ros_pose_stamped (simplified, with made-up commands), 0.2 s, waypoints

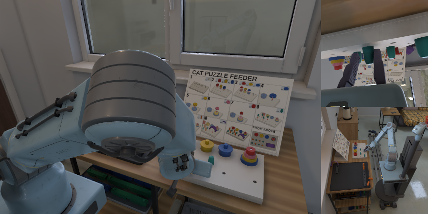R 368 -323 46, 72 -1 -70, 0 100 -1, 30. Base. Camera -156 -474 532, 81 39 -44, 42 -91 -3
pose: {position: {x: 0.3675, y: -0.3233, z: 0.0456}, orientation: {x: -0.002, y: 0.921, z: -0.006, w: 0.390}}
gripper: {position: 0.0303}
base: {forward: 0.0000, left: 0.0000, turn_left: 0.000}

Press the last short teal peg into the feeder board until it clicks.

pose: {position: {x: 0.3683, y: -0.3219, z: 0.0491}, orientation: {x: -0.002, y: 0.921, z: -0.007, w: 0.390}}
base: {forward: 0.0000, left: -0.0001, turn_left: 0.000}
